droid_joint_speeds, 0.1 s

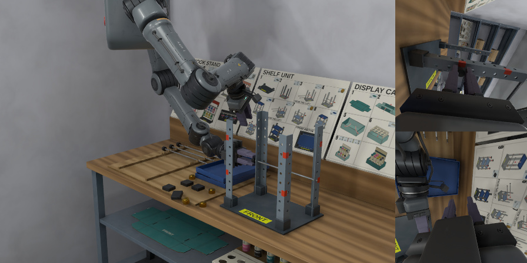R joints 32 39 -57 117 -61 -44 -10, 402 -57 235, 31 39 -87, 54 68 50, 30. L joints 9 -2 -62 53 9 30 -79, 403 -203 128, 60 -80 0, 0 0 100, 18. Torso joints 684. Base. Camera 76 -1937 754, 7 96 -28, 100 -8 -1

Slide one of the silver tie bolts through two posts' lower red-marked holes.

[0.00, 0.00, 0.00, 0.00, 0.00, 0.00, 0.00, 0.68, 0.03, -0.06, 0.00, -0.10, 0.00, 0.03, 0.00, 1.00, 0.000, 0.000, 0.000, 0.00]
